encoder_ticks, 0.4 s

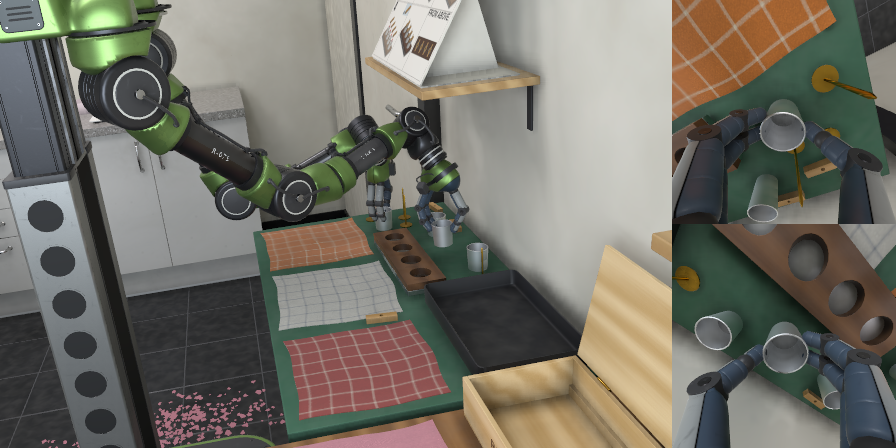R joints -28 41 64 -38 -90 -114, 682 19 84, 1 0 -100, -73 69 0, 38, tips 0 -28 145, 12 28 147, -12 27 147. L joints -3 17 98 -34 -92 -127, 593 258 45, 0 0 -100, 53 85 0, 39, tips 0 28 145, 12 -27 147, -12 -28 147. Torso joints 568. Base. Camera 260 -1405 695, 12 92 -37, 98 -16 -10
1732,2519,2776,1619,1026,753,38,0,-28,145,12,28,147,-12,27,147,2016,2242,3158,1660,1003,599,39,0,28,145,12,-27,147,-12,-28,147,568,0,0,2048

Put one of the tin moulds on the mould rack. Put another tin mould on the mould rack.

1731,2379,3030,1639,973,625,23,0,-20,143,12,21,145,-12,21,145,2016,2242,3157,1660,1004,599,24,0,21,143,12,-21,145,-12,-21,145,568,0,0,2048
